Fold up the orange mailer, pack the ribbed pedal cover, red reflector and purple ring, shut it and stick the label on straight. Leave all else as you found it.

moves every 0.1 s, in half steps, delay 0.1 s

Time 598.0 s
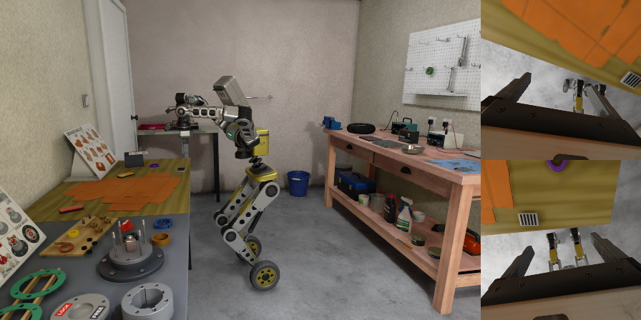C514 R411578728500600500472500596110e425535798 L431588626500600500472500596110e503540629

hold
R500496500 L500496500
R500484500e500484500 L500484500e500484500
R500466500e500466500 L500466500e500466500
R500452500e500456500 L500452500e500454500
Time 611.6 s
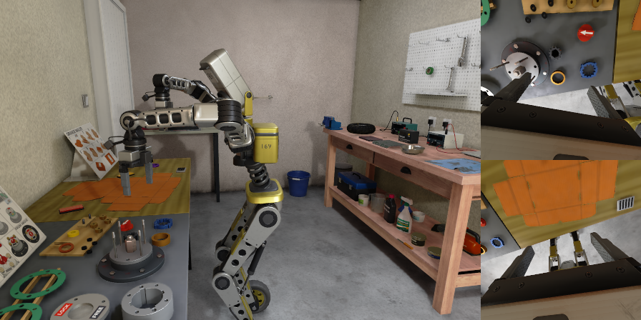C514 R410553616500600500498500600110e441510681 L419587487497600501534500594110e493529485

L451586520513530544500e529586472
L428576548513530552500
L414562575514532558500
L404544602514536565500
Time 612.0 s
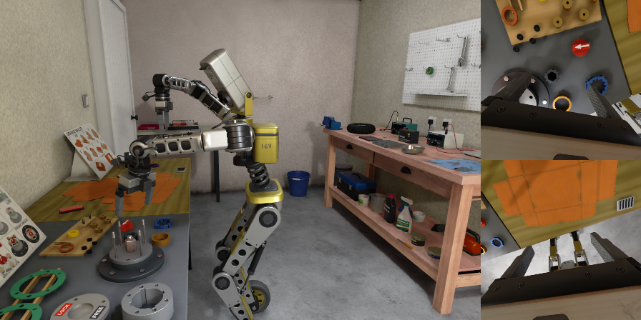C514 R410553616500600500498500600110e441510681 L409603491471595512552505586110e497543481

L398518627514538569500e482608498
L393488640506542577500e468602507
L393458632487546585500e458582513
L404438600464544588500e451554516
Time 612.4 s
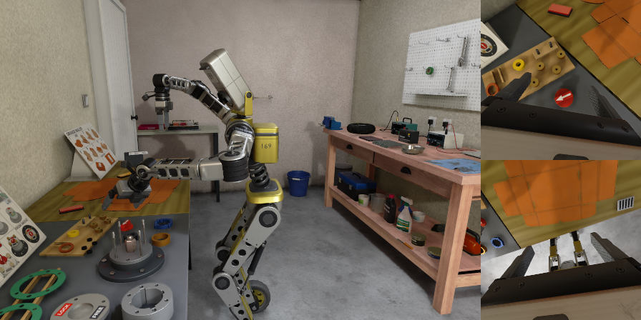C514 R410553616500600500498500600110e441510681 L388608516435569533566529569110e494565480

L415424571446540588500e451534516
L429418560434536586500e454522514
L443414563430534587500e451514516
L459410577427536588500e449502516
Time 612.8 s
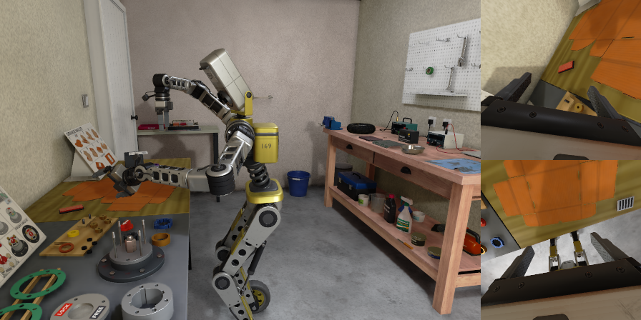C514 R410553616500600500498500600110e441510681 L370593534414532540545585528110e483574484

L475410595427536588500e447498517
L494412609427538590500
L515422620427540590500
L530436623427540590500
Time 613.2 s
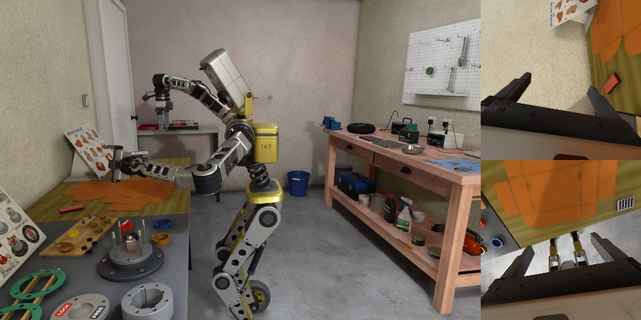C514 R410553616500600500498500600110e441510681 L364572558419497559472590466110e469574488

L546452625429542591500
L559470622431544589500
L568490611434544588500e454466523
L571510597434544586500e459454520
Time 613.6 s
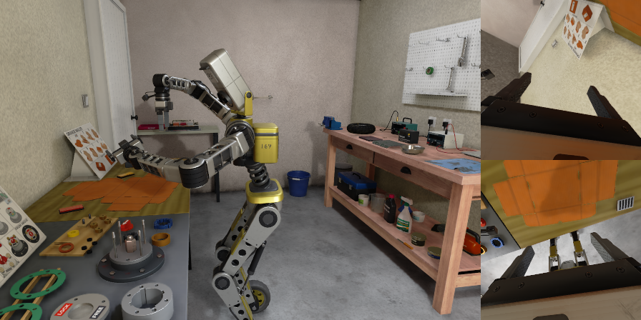C514 R410553616500600500498500600110e441510681 L373563581444489582421536450110e461570492

L570528583435546582500
L567542566438548577500
L560552546441546571500e471454520
L552560526442546567500
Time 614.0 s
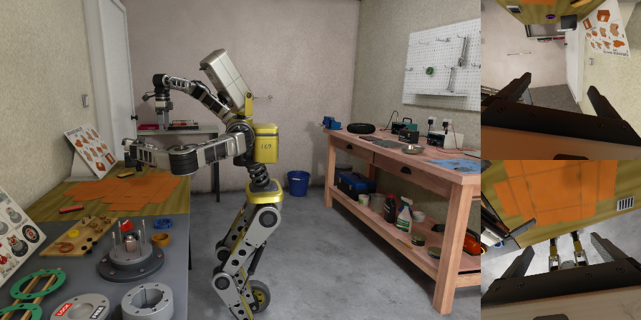C514 R410553616500600500498500600110e441510681 L388568600477508597409463481110e453561496

L543564509443546563500
L532566495447544556500e481454520
L520560482450540550500
L512554474451536545500
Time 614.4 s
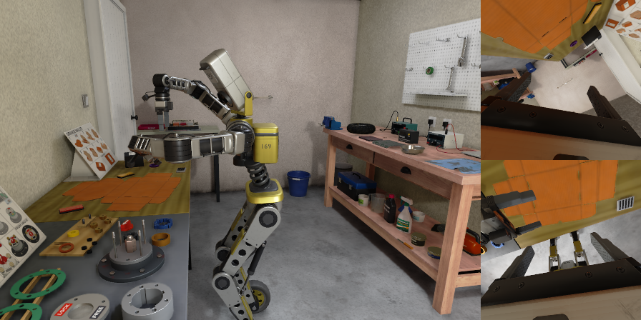C514 R410553616500600500498500600110e441510681 L397582603498542590438428532110e448552501

L505550466455534539500e490464516
L498542461458532532500e495462513
L494532460463528527500e495464515
L494526462468522524500
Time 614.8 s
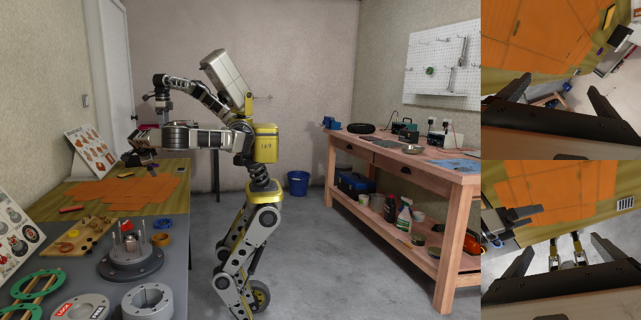C514 R410553616500600500498500600110e441510681 L399592596502570571473432568110e446544504

L493520466473518521500
L494514470476516515500
L495510478481512510500
L495506485489506506500
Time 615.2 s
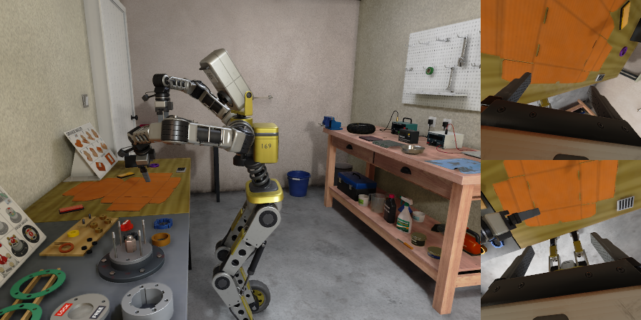C514 R410553616500600500498500600110e441510681 L397597588500584555494445584110e446539506

L498502491495504503500
hold
L498500500500500500500
hold
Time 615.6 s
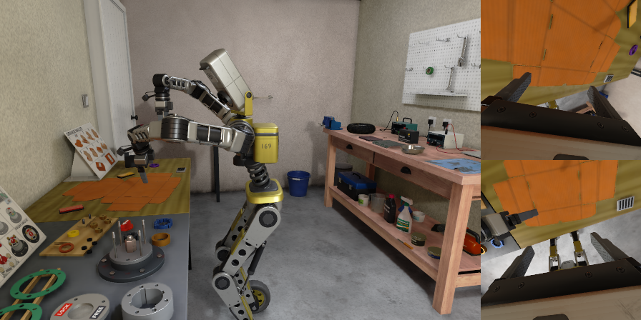C514 R410553616500600500498500600110e441510681 L397598586499587550499450587110e446538506

hold
R514544511500506500460 L468518526480500506490
R530586523500512498460 L435536551462500514500e435466611
R534608532498514498460 L420544566453502516500e430468642
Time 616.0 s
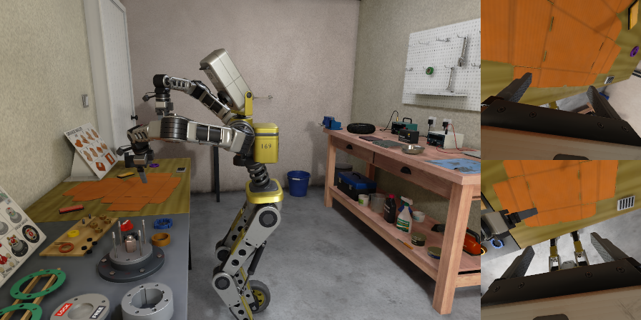C514 R412556617500600500499500600110e441511682 L394599587498589546499454589100e443537510

R536604530498514498460 L419542560451502516500
R537604527500514498460e498528538 L420542556451502516500
R535604528500514498460e497528532 L424538555455500517500
R535604528498514498500e494530527 L453526539473500512500
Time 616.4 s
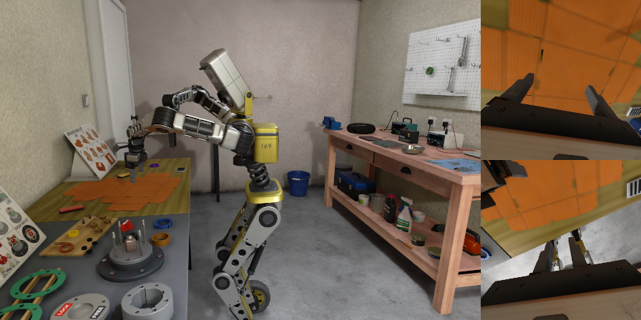C514 R419579623501600500510500600030e440517692 L377608600488598513504487599100e430534541

R537602527498514498500e492532525 L482514515
R538602525500514498500e490536518
R533596526500512498500e489536514
R521564517e492524508
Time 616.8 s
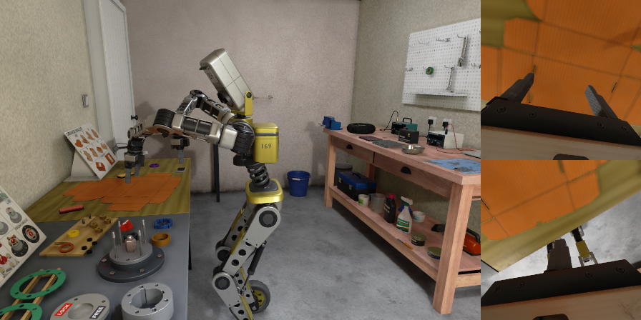C514 R427602629503600500520500598000e438524697 L371612605483599501504500600100e428537554

R507528506
hold
hold
hold
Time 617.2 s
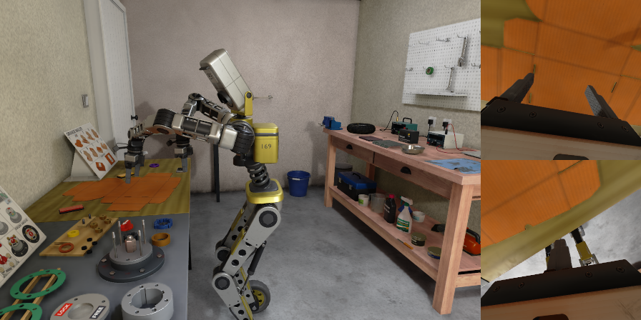C514 R429611631503600499523500597000e437528698 L371612605483598501504500600100e428537554

B500500499
R500500500500502500500 B501500491
B503500479
L502500502 B504500472
R500500502 B503500479
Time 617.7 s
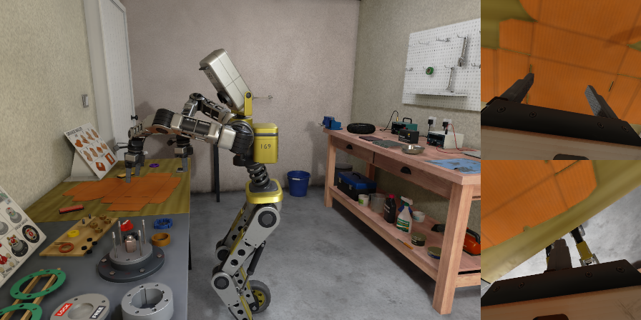C514 R430610634503600499526500596000e439527700 L370612609483598502507499600100e426537556

L500500500
hold
hold
hold
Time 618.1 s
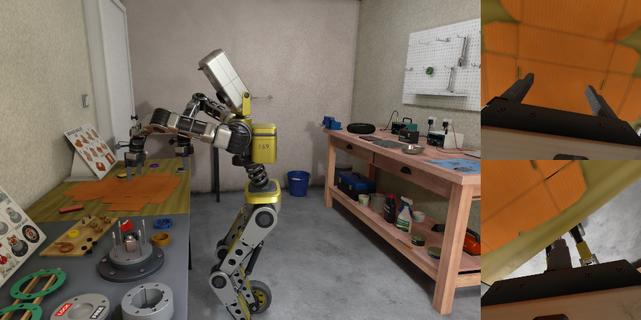C514 R430610637503600499530500595000e442527703 L370612614483598502511500599100e423537559

hold
R492526470500496500500 L504532462500492500500
R485554437500492500500 L509564432500486500500
R480566422500490500500 L506572444
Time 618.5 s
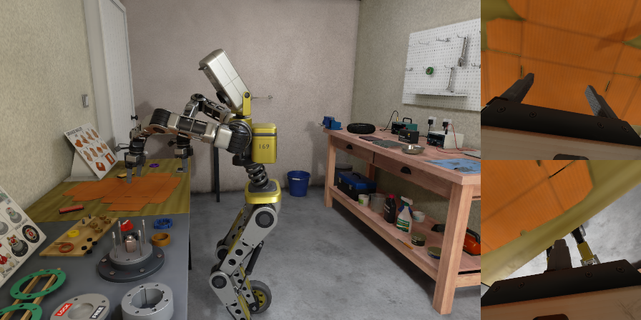C514 R429614633503600499528500596000e440528700 L371616609482598501507500600100e423537557

R481560428500492500500 L502556480
R487540458 L502536500498500500500
R493520484500498502500 L502524502
L500518500498498502500
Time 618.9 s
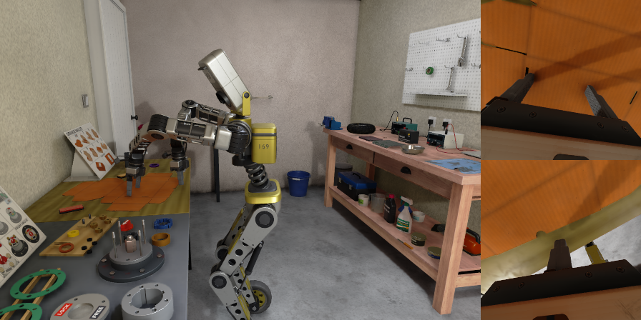C514 R425625621504600500524499597000e430536685 L371627604483599501504500600100e422542553

R498502502 L500524500
L500526500496498499500
hold
hold
hold
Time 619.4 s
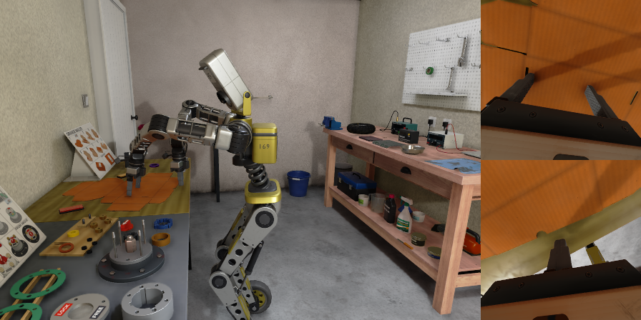C514 R426625621503600499523500597000e430537684 L371627604482598501504500600100e422542553

hold
R496500501
hold
R494502501
R496502501
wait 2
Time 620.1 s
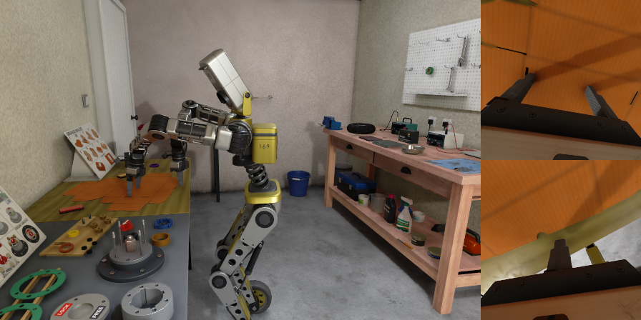C514 R425625621503600499523500597000e430537685 L371627604482598501504500600100e422543553

R492512500497500493500 L500534498
R488522499496500489500 L503542497
R482520500 L503544497
R477508501e499502496
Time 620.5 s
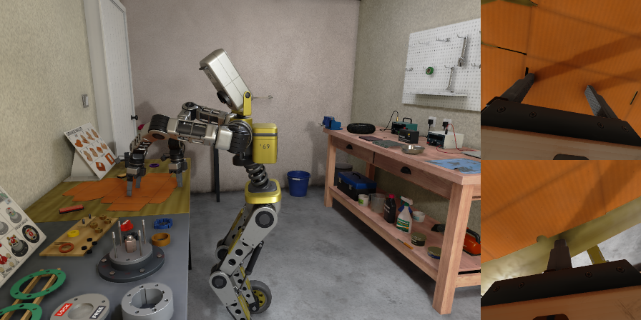C514 R424628621507600498523500597000e430539685 L371627604481598501504500600100e422543553

R475504501
R479504502496500499500
R485502501479502502500
R487500501458504503500
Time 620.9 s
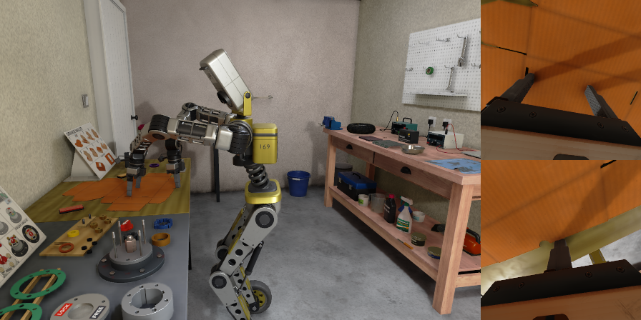C514 R422628621508600495523503597000e430540685 L371627604481598501504500600100e422543553

R487498503448506503500
R487498503449502501500
R487500503464474504500
R485502503482448515500e510522521
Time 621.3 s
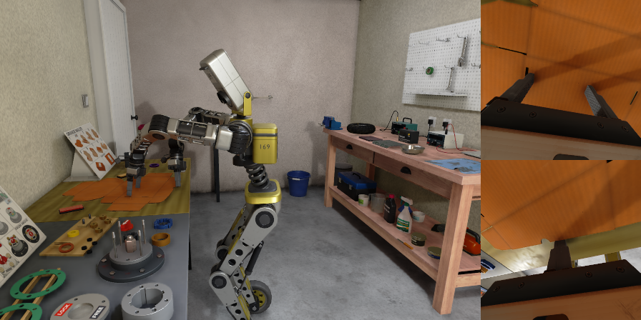C514 R422627621508592461522536591000e436548704 L371627604481598501504500600100e422543553

R485504501496458530500e502486500
R484504500498484545500e506464501
R484502500497498551500
R484500500497500553500
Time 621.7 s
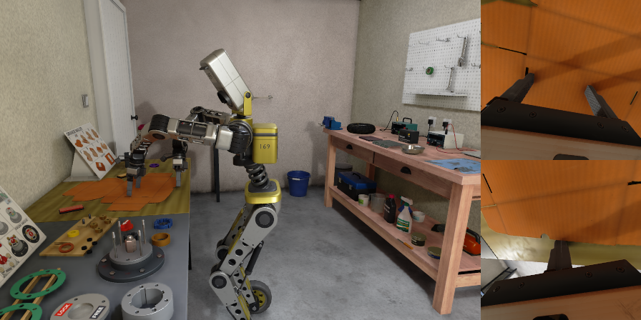C514 R422627621496591459491540591000e438547707 L371627604481598501504500600100e422543553

R484500500497504551500e512540521
R482500500497506551500e514580528
R480498500497508551500e515596524 Le496520509
R471490500499512543500e510574510
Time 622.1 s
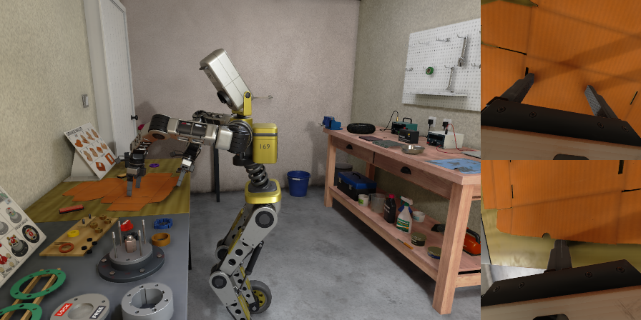C514 R421626621464583458479537591000e441553711 L371627604481598501504500600100e422543553

R461480502497516530500e502538498
R444470502499514514500
R430466503502510498500
R429464507498502481500
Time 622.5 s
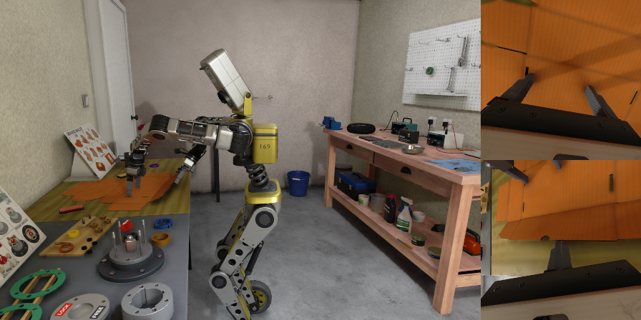C514 R417622621448576461481534592000e442562712 L371627604480598501504500600099e422543553

R441460509488494471500
R441462509480492469500
R436472511477494473500
R430488511482496478500
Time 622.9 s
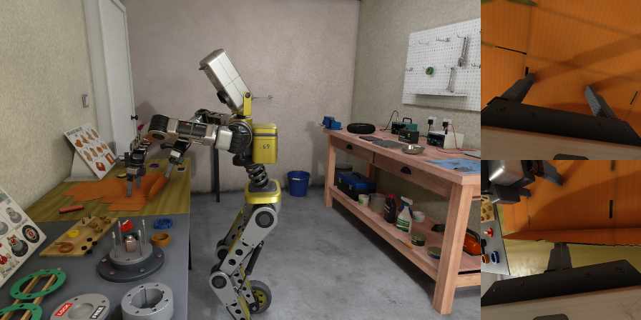C514 R405614623466581453485545588000e443551715 L371627604481598501504500600099e422543553

R428506511490498479500
R437520509496500479500
R444526510498502479500
R459526511500502484500
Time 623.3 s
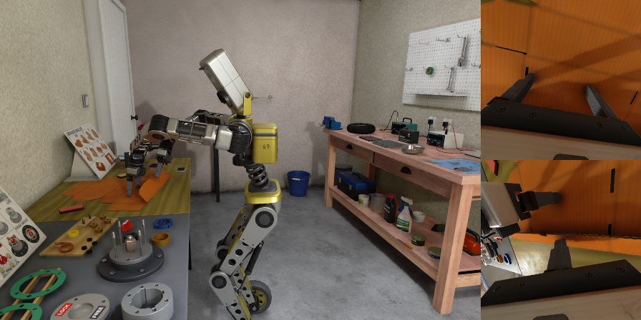C514 R394616624481583447492552585000e442552713 L371627604481598501504500600099e422543553

R473518510500502490500
R484506515499512485500
R500492520497528477500
R528484529498548465500
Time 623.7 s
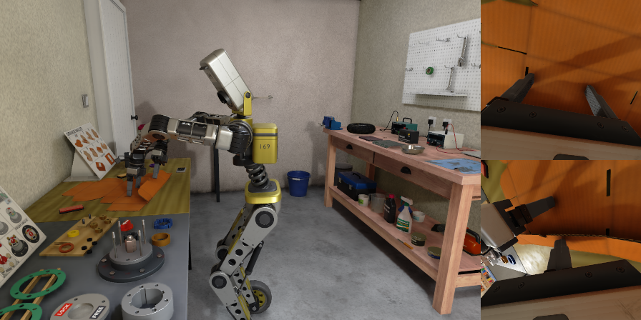C514 R392617625489583446503555584000e440555710 L371627604481598501504500600099e422543553

R557480537498564452500e537458539
R576492545499572447500
R580514554502576445500
R570518564504578444500
